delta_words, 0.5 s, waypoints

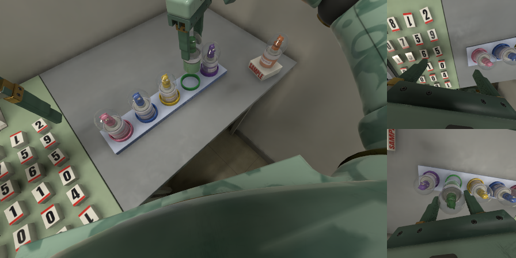R -5 250 340, 0 100 0, -44 0 -90, 58. L -316 231 109, 0 100 1, 96 0 29, 110. Base. Camera 1195, 0 92 40, 100 0 0

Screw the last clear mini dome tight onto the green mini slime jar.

R left 6 down 34 near 6 ccw 12 close 9 L right 0 tipnear 1 B500500500
